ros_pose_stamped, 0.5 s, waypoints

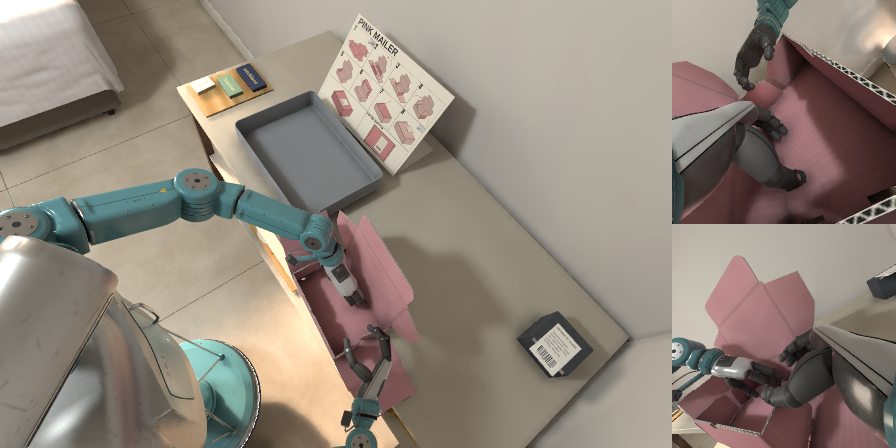R 502 -209 882, 18 97 -16, 98 -16 15, 49, tips 18 16 124, 21 79 125, 5 81 125. L 564 -83 818, 21 -3 -98, 2 100 -2, 62, tips 14 -9 124, 21 -86 125, 4 -86 125. Base. Camera 304 -245 1767, 34 31 -89, 79 -60 9
right_pose: {position: {x: 0.5020, y: -0.2090, z: 0.8824}, orientation: {x: -0.548, y: -0.530, z: -0.527, w: 0.374}}
right_gripper: {position: 0.0493}
right_thumb: {thumb_x: 0.0184, thumb_y: 0.0157, thumb_z: 0.1243}
right_index: {index_x: 0.0208, index_y: 0.0790, index_z: 0.1253}
right_middle: {middle_x: 0.0046, middle_y: 0.0810, middle_z: 0.1249}
left_pose: {position: {x: 0.5638, y: -0.0834, z: 0.8175}, orientation: {x: 0.009, y: 0.994, z: -0.012, w: 0.106}}
left_gripper: {position: 0.0623}
left_thumb: {thumb_x: 0.0138, thumb_y: -0.0087, thumb_z: 0.1237}
left_index: {index_x: 0.0209, index_y: -0.0862, index_z: 0.1249}
left_middle: {middle_x: 0.0041, middle_y: -0.0857, middle_z: 0.1250}
base: {forward: 0.0000, left: 0.0000, turn_left: 0.000}

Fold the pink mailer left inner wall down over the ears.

right_pose: {position: {x: 0.5067, y: -0.2074, z: 0.8781}, orientation: {x: -0.537, y: -0.541, z: -0.538, w: 0.359}}
right_gripper: {position: 0.0345}
right_thumb: {thumb_x: 0.0156, thumb_y: 0.0230, thumb_z: 0.1238}
right_index: {index_x: 0.0208, index_y: 0.0730, index_z: 0.1249}
right_middle: {middle_x: 0.0038, middle_y: 0.0760, middle_z: 0.1250}
left_pose: {position: {x: 0.5649, y: -0.0799, z: 0.8061}, orientation: {x: 0.010, y: 0.994, z: -0.014, w: 0.104}}
left_gripper: {position: 0.0617}
left_thumb: {thumb_x: 0.0150, thumb_y: -0.0093, thumb_z: 0.1244}
left_index: {index_x: 0.0211, index_y: -0.0852, index_z: 0.1250}
left_middle: {middle_x: 0.0041, middle_y: -0.0851, middle_z: 0.1251}
base: {forward: -0.0001, left: 0.0000, turn_left: 0.000}
